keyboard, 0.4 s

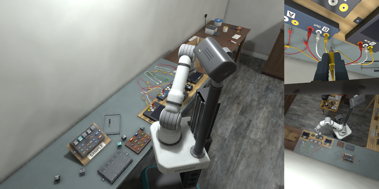R 207 1098 1276, -59 80 11, -7 9 -99, 9. Base. Camera 1279, -3 68 73, 100 4 0

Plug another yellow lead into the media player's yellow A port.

> d18 f50 s20 k4 e3 j3 x9
